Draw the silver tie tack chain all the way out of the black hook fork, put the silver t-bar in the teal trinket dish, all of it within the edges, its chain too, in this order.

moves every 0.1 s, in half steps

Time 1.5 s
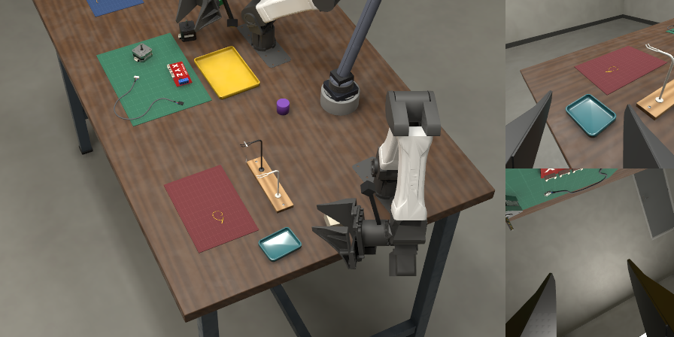C549 R456857682434522428568477430075 L537859528404524513519525595075

hold
L500498503496500498500
L497496505489500496500
L495494512479500494500
L490492522470502489500
L483490533459506485500
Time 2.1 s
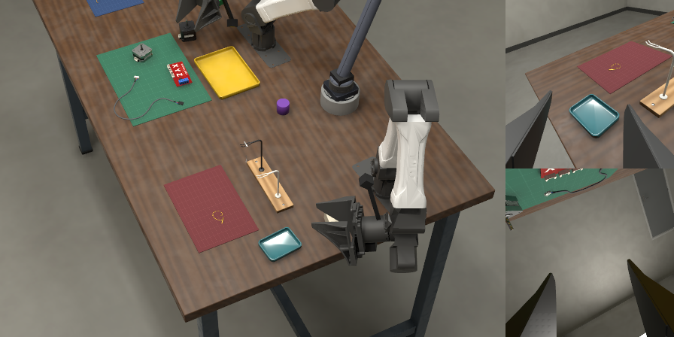C549 R456857682434522428568477430075 L536857529404528510520535592075

L478486539450508482500
L477486543445510478500
L476486546444510477500
L475486550442514475500
L473486552442516475497
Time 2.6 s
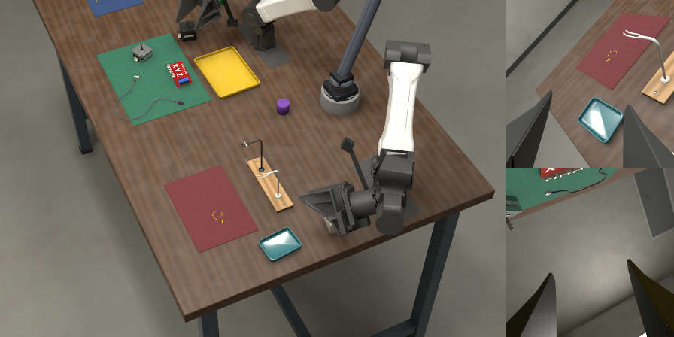C549 R456857682434522428568477430075 L531852539410544502534567566075

L471488553444518474500
L471488556445520473491
L471488556445522473500
L471482553445524476494
L471478553444526477500
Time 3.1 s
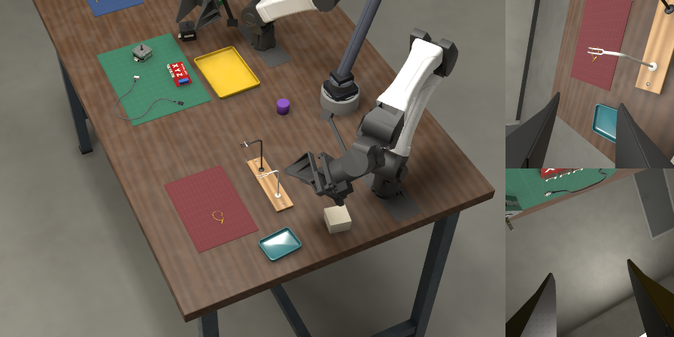C549 R456857682434522428568477430075 L524850551420560493556579526060

L470478557445528476494
L470478557448530476500
L471480556449532477494
L473482555449534477500
L470486554450536475494
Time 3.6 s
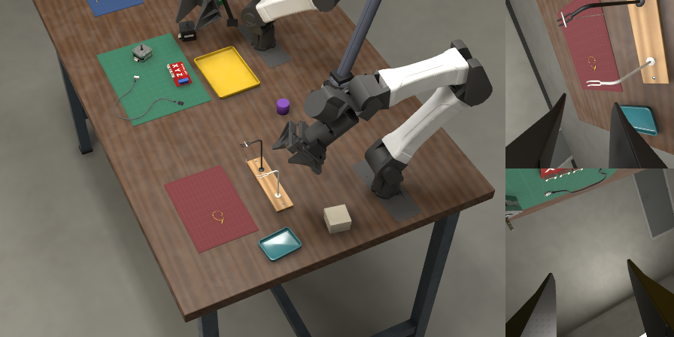C549 R456857682434522428568477430075 L516846565429569485570568479048

L470490551450538475500
L472492550452540475494
L475496548454542476500
L475498545454542476500
L475502539454542476500
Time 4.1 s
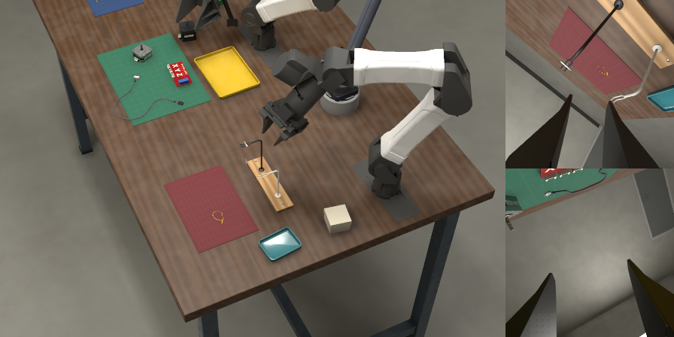C549 R456857682434522428568477430075 L510845576437575479567539437036

L476506536455542478500
L479508528459538480500
L484508521465532483497
L489506515470526486497
L492504509478520490500
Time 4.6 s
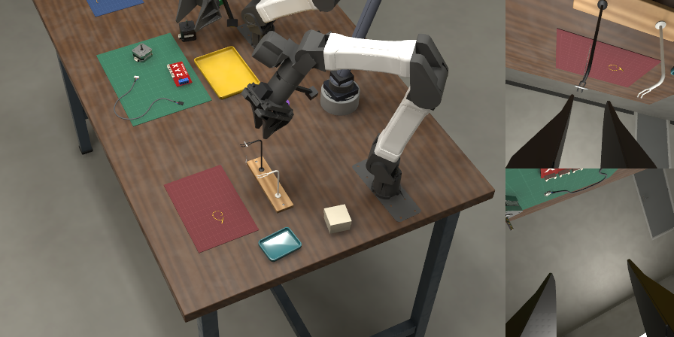C549 R456857682434522428568477430075 L506848582442576473550507414033

L494502505486514493500
hold
hold
hold
L494498500
L489500499497500500500
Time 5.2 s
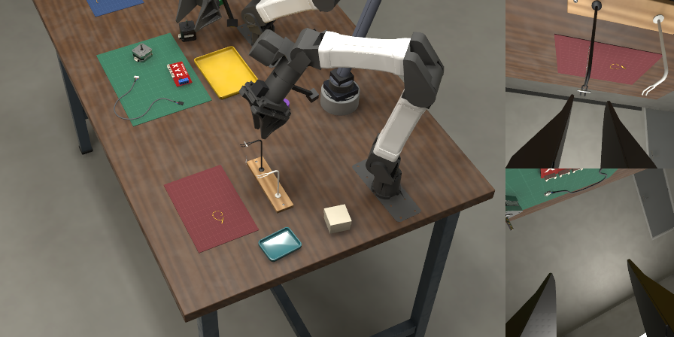C549 R456857682434522428568477430075 L505848582442577472545501411033

L480506498
L472510495501500502500
L465514490503498503500
L463520487
L467526489503498500500
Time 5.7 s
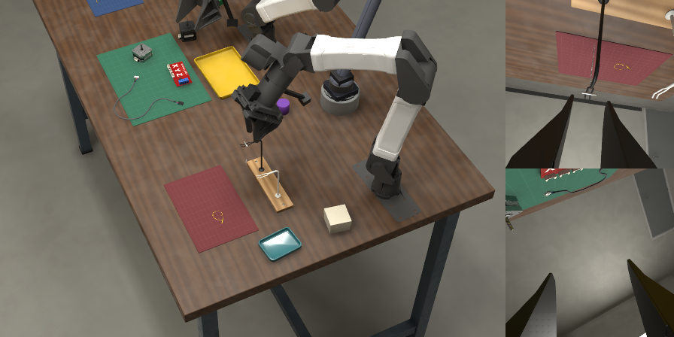C549 R456857682434522428568477430075 L500851581442577472546502411033

L473530489503498500500
L484528490
L491524492
hold
L497512497
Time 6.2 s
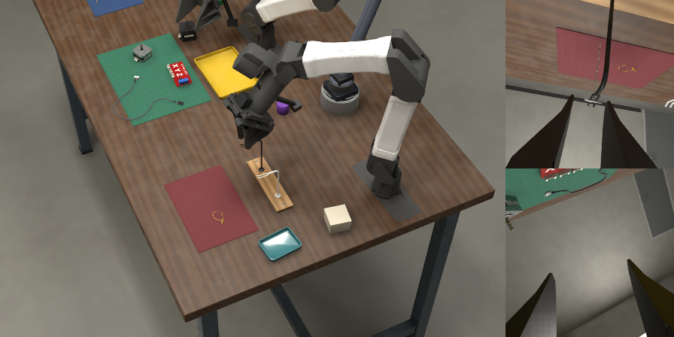C549 R456857682434522428568477430075 L496854580442576472547504412033

hold
hold
L502512496500502497497
L503514495
L505512496500500497497
hold
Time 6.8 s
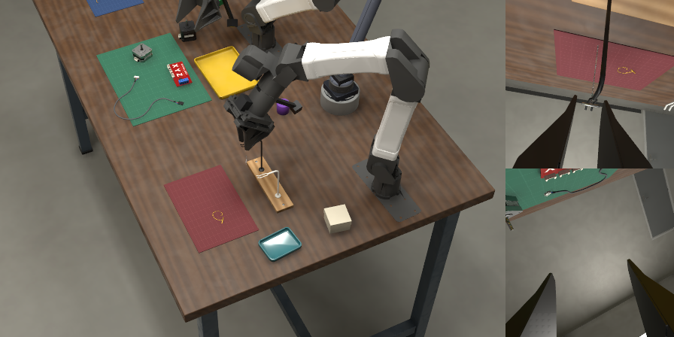C549 R456857682434522428568477430075 L496855579442577472547504412027

L503506497502500499497
hold
L502506499502500499497
L502504499
L502504499500500500497
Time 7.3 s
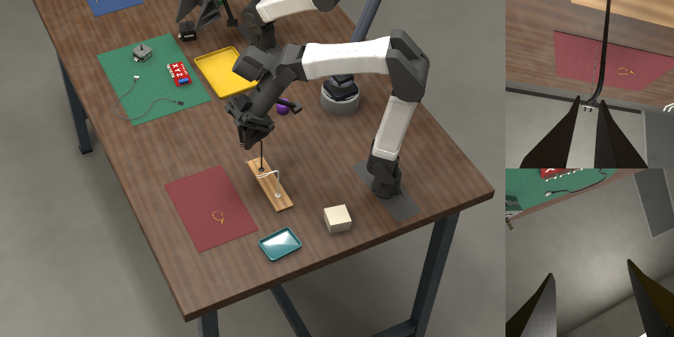C549 R456857682434522428568477430075 L496856579443577472547504412021

hold
L502504499500500500497
hold
hold
hold
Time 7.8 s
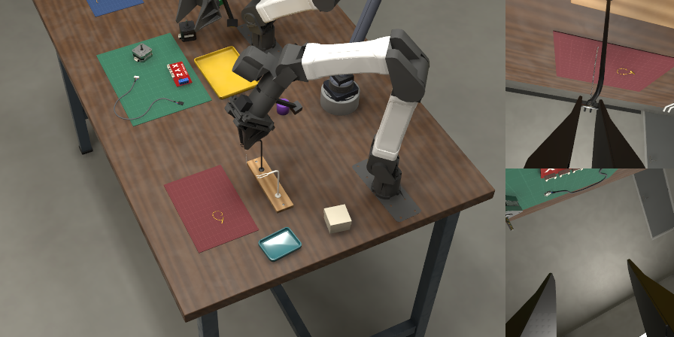C549 R456857682434522428568477430075 L496856579443577472547504412017

L502502499500500500496
L502502499500500500509
hold
hold
hold
